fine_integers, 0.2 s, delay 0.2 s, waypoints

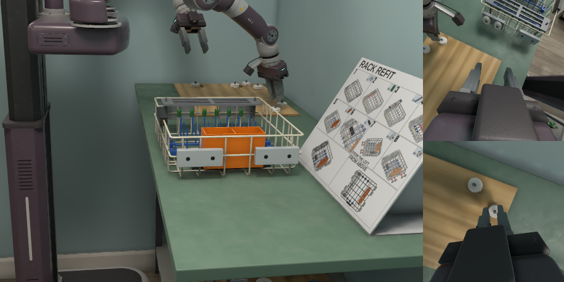R 645 56 60, 29 17 -94, 49 -87 0, 20. L 376 116 206, 17 -62 -77, -96 -27 0, 52. Base. Camera 93 -1619 459, 19 93 -31, 98 -18 4
64522,5551,6009,-29132,-7715,-5061,1960,37630,11592,20602,20839,-15839,7590,5241,0,0,0

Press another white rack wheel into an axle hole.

64676,5516,3730,-29210,-7651,-5011,1960,37660,11580,20588,20836,-15838,7584,5241,68,81,2
